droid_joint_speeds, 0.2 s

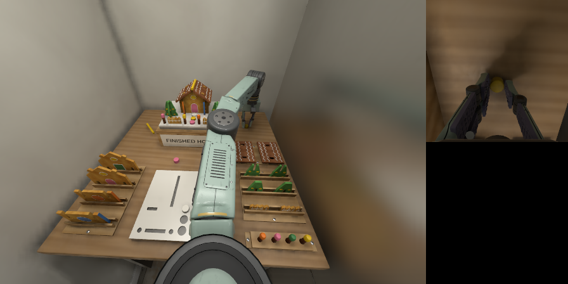R joints -1 98 93 34 83 95 150, 903 -193 29, 0 0 -100, -4 -100 0, 26. Torso joints 619. Base. Head 0 43. Camera 239 0 504, 73 0 -68, 0 -100 0

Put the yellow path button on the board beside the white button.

[0.00, 0.00, 0.00, 0.00, 0.00, 0.00, 0.00, 0.88, 0.000, 0.000, 0.000, 0.00, 0.00, 0.00]
